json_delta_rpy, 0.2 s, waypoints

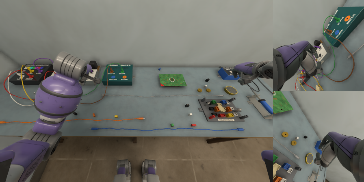R 481 -545 957, 0 -47 -88, 100 0 0, 7, tips 17 31 107, 18 63 108, 6 43 74, -10 40 66. L 480 280 956, 0 46 -89, -100 0 0, 7, tips 18 -31 107, 18 -63 108, 6 -43 74, -10 -40 66. Base. Head 0 55. Camera 150 1 1325, 57 0 -82, 0 -100 0

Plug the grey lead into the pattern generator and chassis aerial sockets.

{"right": {"position": {"x": 0.0, "y": -0.3, "z": -0.2}, "rotation": {"roll": -0.1, "pitch": 0.0, "yaw": -0.1}, "thumb": {"thumb_x": -0.1, "thumb_y": -0.1, "thumb_z": 0.0}, "index": {"index_x": -0.2, "index_y": 0.1, "index_z": -0.1}, "middle": {"middle_x": 0.0, "middle_y": 0.3, "middle_z": 0.0}, "ring": {"ring_x": 0.0, "ring_y": -0.1, "ring_z": -0.2}}, "left": {"position": {"x": -0.4, "y": -7.0, "z": -0.9}, "rotation": {"roll": 0.8, "pitch": 0.0, "yaw": -0.3}, "thumb": {"thumb_x": 0.1, "thumb_y": -0.2, "thumb_z": 0.0}, "index": {"index_x": 0.0, "index_y": 0.3, "index_z": -0.1}, "middle": {"middle_x": 0.0, "middle_y": -0.1, "middle_z": 0.3}, "ring": {"ring_x": 0.0, "ring_y": -0.1, "ring_z": -0.7}}, "base": {"forward": 0.0, "left": -0.2, "turn_left": 0.0}}
